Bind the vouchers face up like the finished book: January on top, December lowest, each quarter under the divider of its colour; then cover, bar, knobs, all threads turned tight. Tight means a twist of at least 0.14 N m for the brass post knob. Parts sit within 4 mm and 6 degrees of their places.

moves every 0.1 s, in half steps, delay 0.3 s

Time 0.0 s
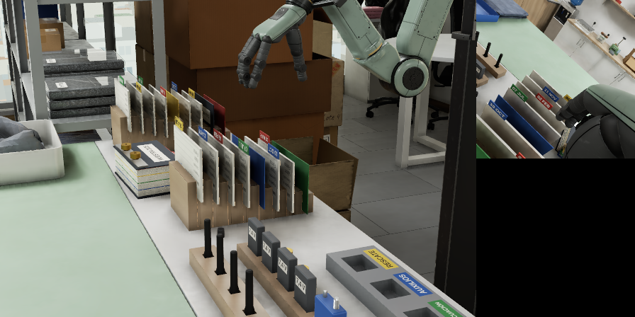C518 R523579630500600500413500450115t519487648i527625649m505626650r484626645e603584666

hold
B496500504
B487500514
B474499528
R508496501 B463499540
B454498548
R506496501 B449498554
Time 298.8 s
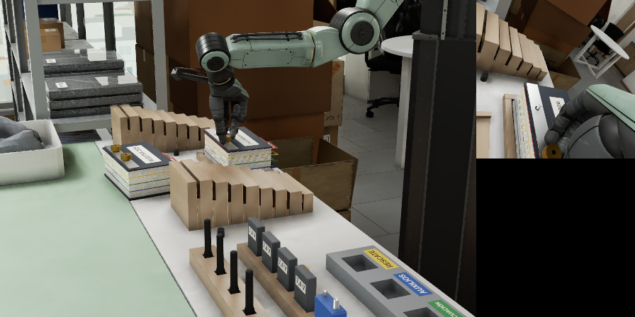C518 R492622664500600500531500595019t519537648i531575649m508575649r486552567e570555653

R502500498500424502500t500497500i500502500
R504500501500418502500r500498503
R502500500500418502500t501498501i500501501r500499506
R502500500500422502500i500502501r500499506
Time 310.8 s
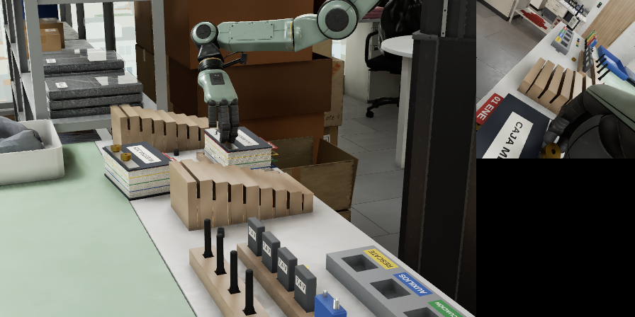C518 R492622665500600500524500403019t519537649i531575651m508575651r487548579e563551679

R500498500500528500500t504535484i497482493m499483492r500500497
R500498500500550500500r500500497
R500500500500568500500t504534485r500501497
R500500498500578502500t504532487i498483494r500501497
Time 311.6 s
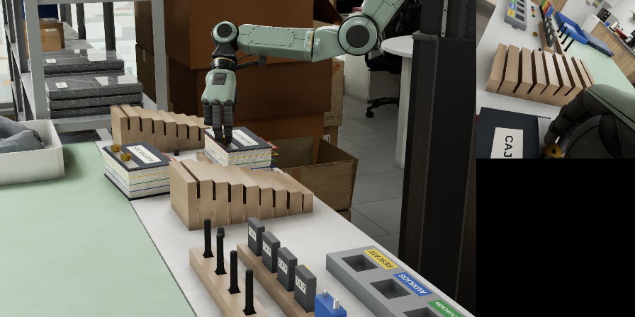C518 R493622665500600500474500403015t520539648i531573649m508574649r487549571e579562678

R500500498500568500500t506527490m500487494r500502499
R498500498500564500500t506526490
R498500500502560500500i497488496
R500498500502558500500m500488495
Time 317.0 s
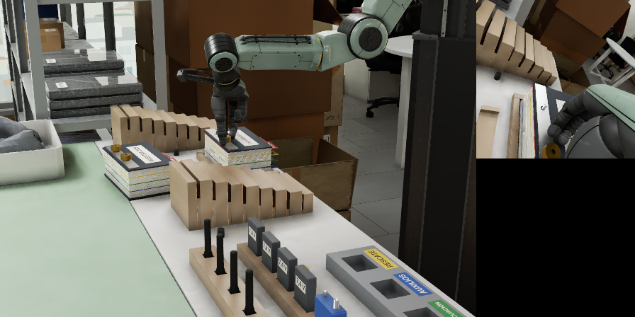C518 R493622664500600500518500598046t519524649i530589650m509588650r487549579e575559654

R501454482498484500500
R503456468498472498500
R507468461498464498500
R507482459496462497500
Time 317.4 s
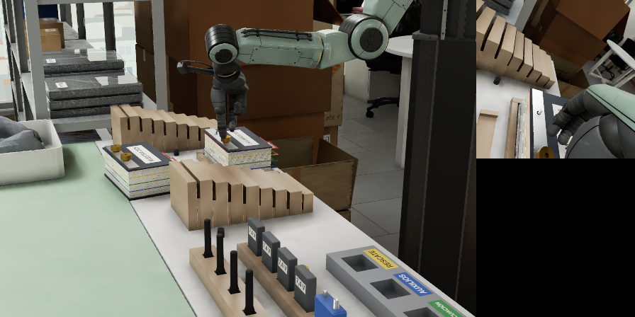C518 R493616664500600500515500599046t519523649i530589650m509588650r487549580e575559654

R505488458496462497500
R507492459496464497500
R507494457496464497500
R510498455496464497500
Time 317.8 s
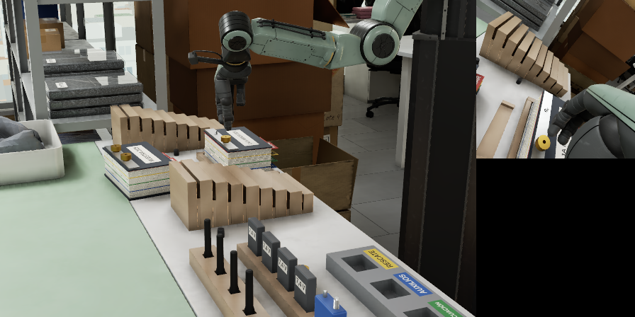C518 R494610655502600498488503599046t519523649i530589650m509588650r487549580e581562652

R508498453496464499500
R508500455496462499500
R508500455498462500500
R510502455498464498500
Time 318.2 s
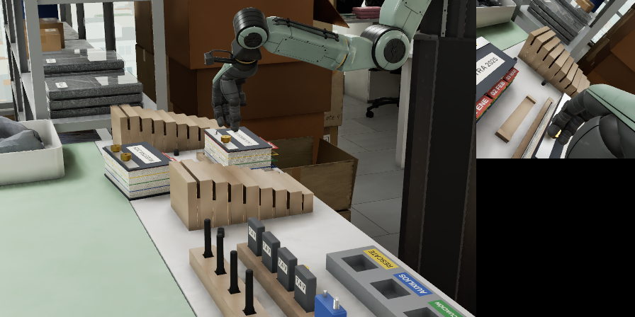C518 R496608645505600497461505592046t519523649i530589650m509588650r487549580e587565651

R510502453496464497500
R510502451496464499500
R510504451496464499500
R510502451496464497500
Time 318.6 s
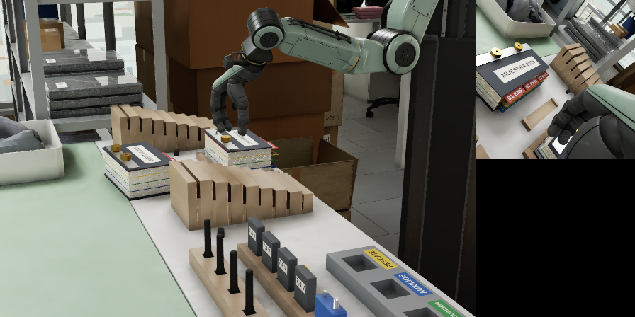C518 R498608635508600497436507577046t519523649i530589650m509588650r487549580e592568651

R510504451496462497500
R511506449496462499500
R511506449496464499500
R511504449496464499500
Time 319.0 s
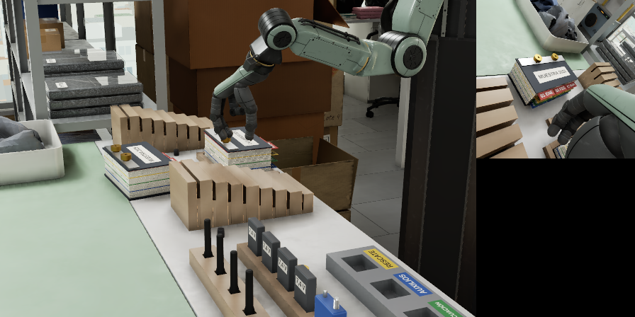C518 R501609624510599498417510556046t519523649i530589650m509588650r487549580e596569650

R513506449496464499500
R513506449496464499500
R513506447496462499500
R513506447496462499500
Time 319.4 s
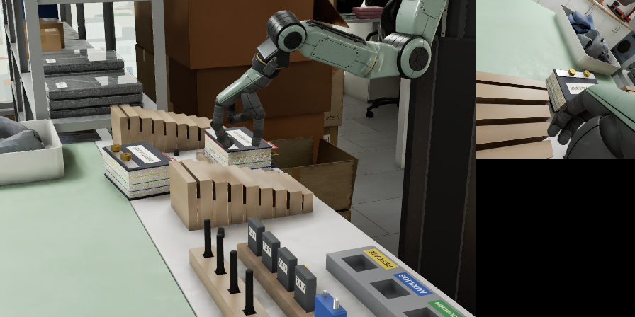C518 R503610612511599499405511529046t519523649i530589650m509588650r487549580e599570650

R513508447496464497500
R513508447496464499500
R513506445496464499500
R515506446496464499500
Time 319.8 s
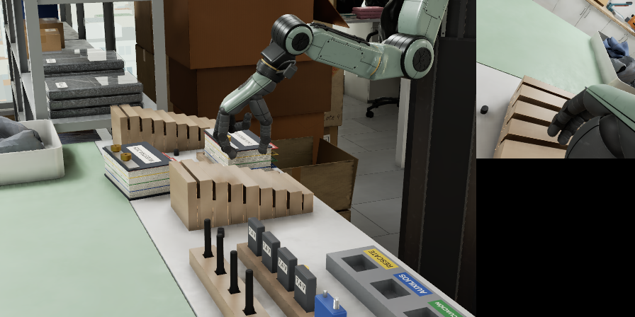C518 R506612601512599500401512501046t519523649i530589650m509588650r487549580e601570650

R513506445496464499500
R513508445496462499500
R513506445496462501500
R515508446496464501500
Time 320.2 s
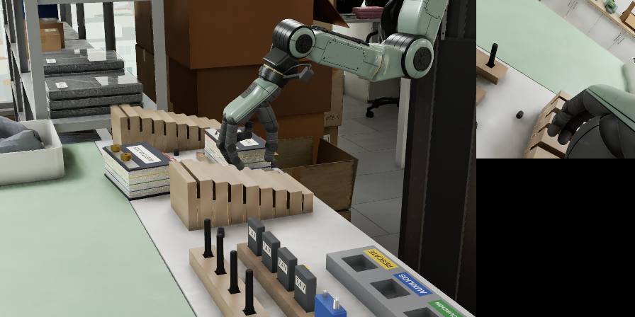C518 R510613589513599502405513473046t519523649i530589650m509588650r487549580e600570648

R517508446496464499500
R515508446496464499500
R516506444496464501500
R518508444496464501500
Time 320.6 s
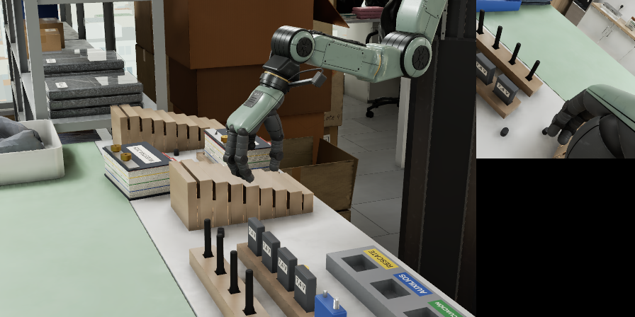C518 R513615577512599503416512446046t519523649i530589650m509588650r487549580e598569645

R517506446496464501500
R517506446496462501500
R518506444496462501500
R517508446496464501500
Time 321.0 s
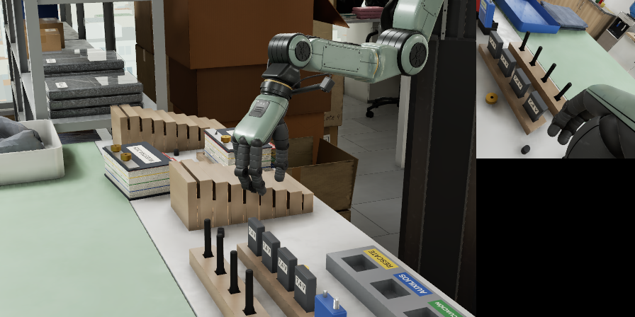C518 R517617564510599504435510425046t519523649i530589650m509588650r487549580e595566641

R517508446496464501500
R519508446496464501500
R520506444495464503500
R519506446495464503500
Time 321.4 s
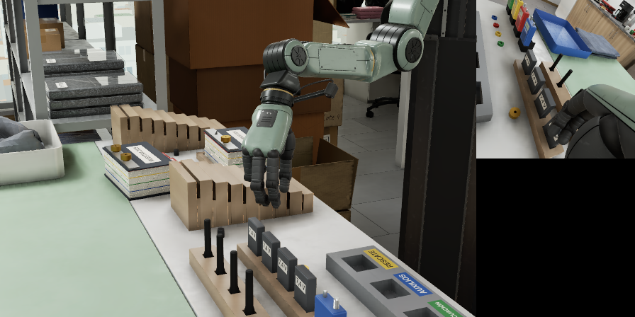C518 R521619552508600505459507409046t519523649i530589650m509588650r487549580e591563635

R519504446493464503500
R519506446493464503500
R521506449495466503500
R520504453495468503500
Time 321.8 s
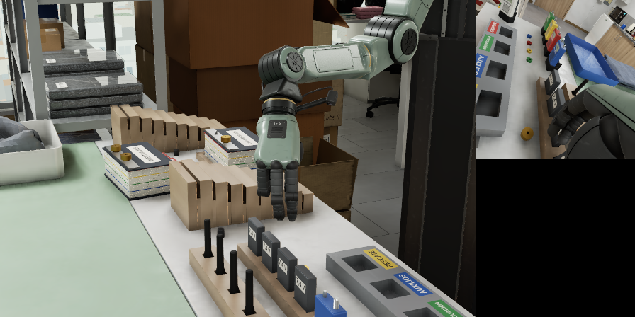C518 R525620540504600504486504401046t519523649i530589650m509588650r487549580e586557628

R517502462495474503500
R511502473497482504500
R506500489498492502500
hold
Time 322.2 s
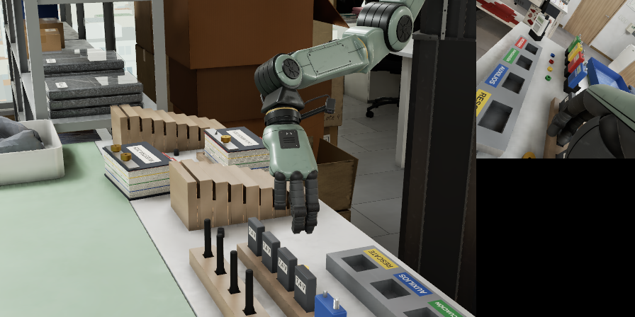C518 R530622529501600501512501401046t519523649i530589650m509588650r487549580e580549619

R500500502
hold
R500502500
R500512500e500510500
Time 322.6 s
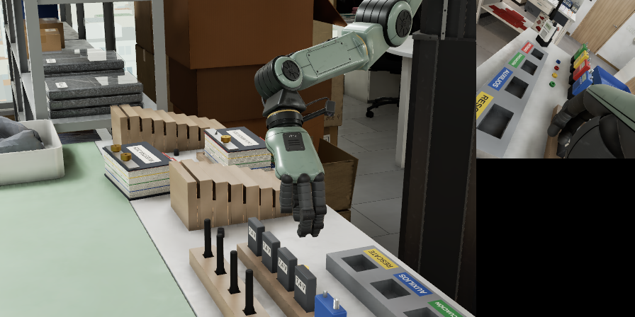C518 R531622527500600500518500402046t519523649i530589650m509588650r487549580e579546616

R500530500e498526498
R500544500e498536498
R500548500e498538498
R500544500e498538498
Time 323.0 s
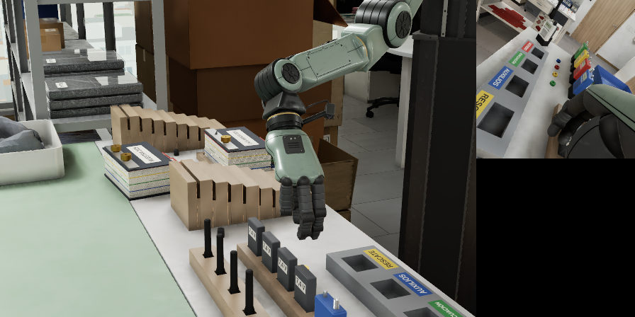C518 R531624527500600500517500402046t519523649i530589650m509588650r487549580e579546616

R500536500e500538500
R500526500e502540500
R500514500e502532502
hold
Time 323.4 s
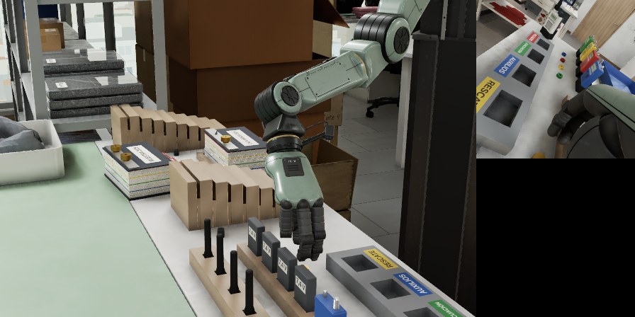C518 R531634527500600500517500402046t519523649i530589650m509588650r487549580e579554615

hold
R500500500
hold
R500502500t500502500i500498500m500498500
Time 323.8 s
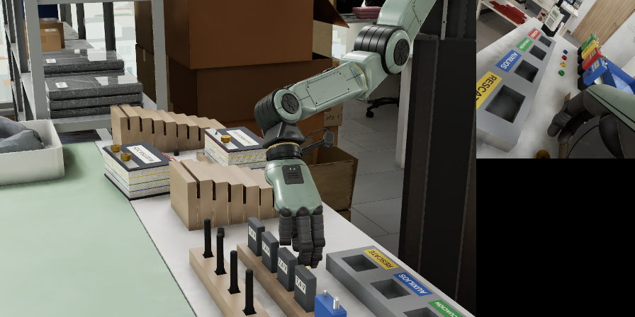C518 R531637526500600500517500402046t519523649i530589650m509588650r487549580e579561616

R500512502t500505500i500495500m500494500
R500524502t500505500i500495500
R500528502t500505500i500495500m500494500
R500526500t500504500i500495500m500494500
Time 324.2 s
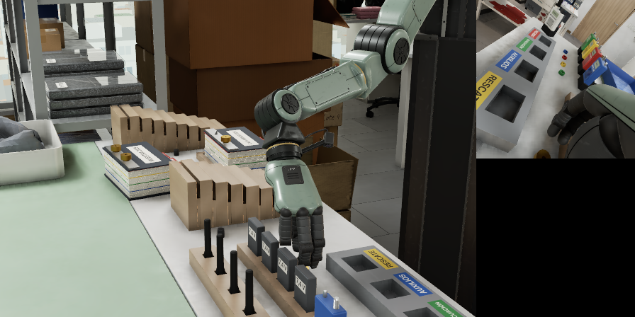C518 R531637527500600500517500402044t519524649i530588650m509588650r487549580e579560616

R500520500t500504500i500495500m500494500
R502512500t500504500i500494500m500494500
R500506500t500504500i500494500m500494500
Rt500504500i500494500m500494500
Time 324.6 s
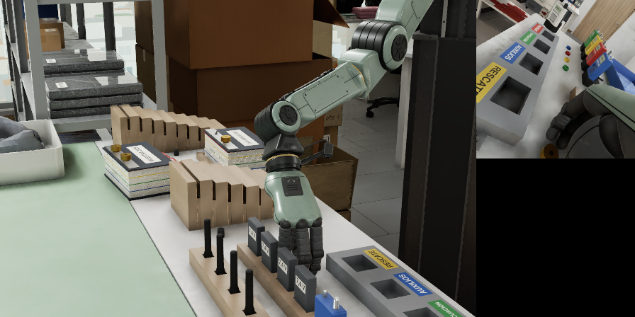C518 R530643527500600500517500402031t520530649i530581650m509579650r487549580e577558614

Rt500505500i500494500m500494500
Rt500502500i500494500m500499500
Ri500499499m499498499
Rt501511497i499496498m499494497r500500498
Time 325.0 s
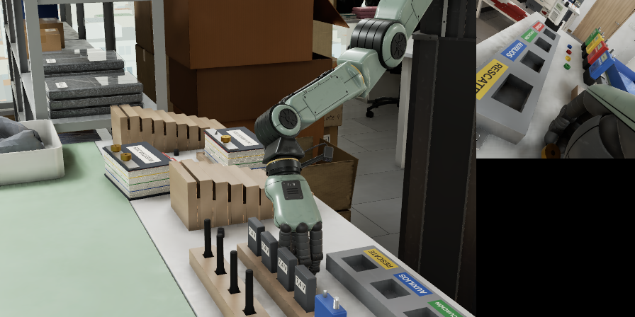C518 R530644527500600500517500402020t520534649i530574650m509573651r487549580e577557613

Rt502521493i499492496m499489495r500500496
Rt503527491i498488496m499487494
Ri498487496r500500496
Rt502524492r500500497
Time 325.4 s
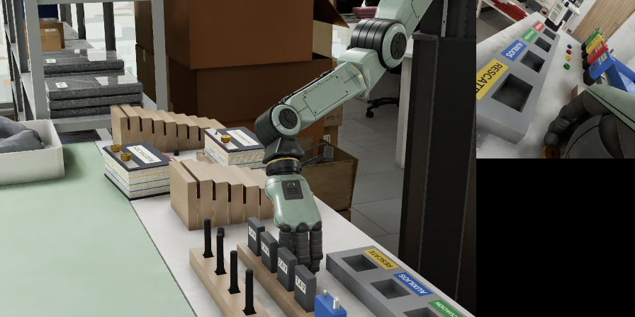C518 R530644527500600500517500402018t520535649i531573650m508571650r487549579e577557613

R500498500t501524492i498486495r500500497
Rm500489495r500501497
R500496500
R500492500r500501497
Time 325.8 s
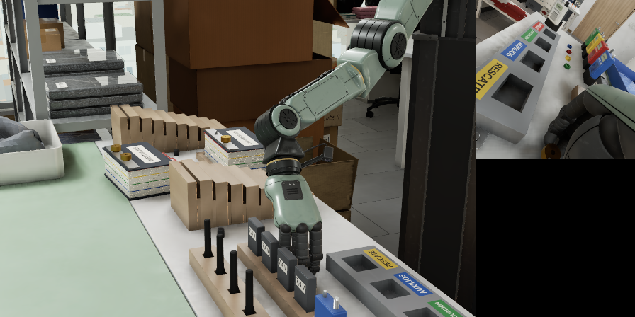C518 R530644527500600500517500402015t521537648i531572650m507570650r487549574e577557613

hold
Rr500501497
hold
hold
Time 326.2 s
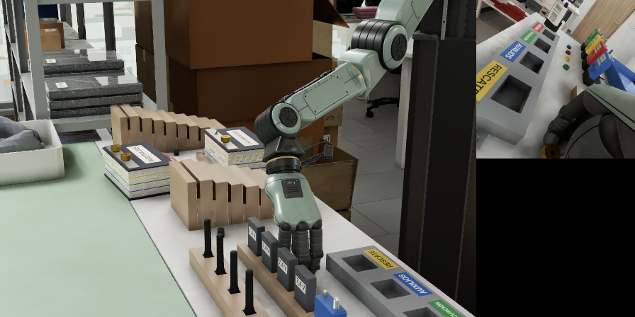C518 R530643527500600500517500401015t520537648i531572650m508570650r487550570e577558614

R500494500
R500482500r500501499e500482498
R502470500e498464498
R500464500e498458498
R502472502e500470498
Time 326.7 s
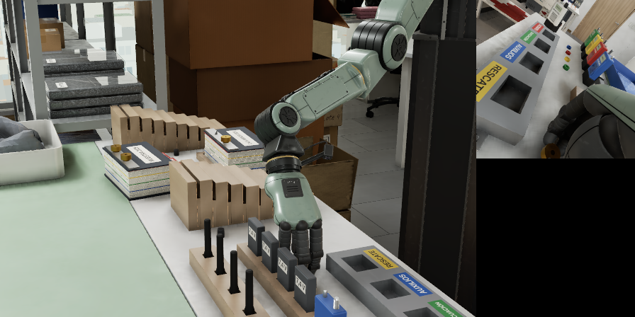C518 R530643527500600500517500402015t520537648i531572650m508570650r487551568e577558614

Re500488498
R500498500
hold
hold
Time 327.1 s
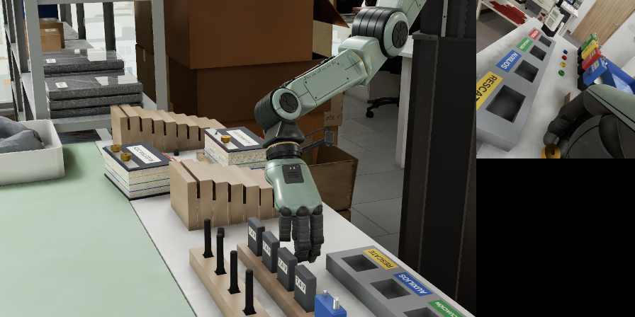C518 R531636527500600500517500402015t520537648i531572650m508570650r487552567e577551614

hold
R499478504
R496456510
R489446531502498498500
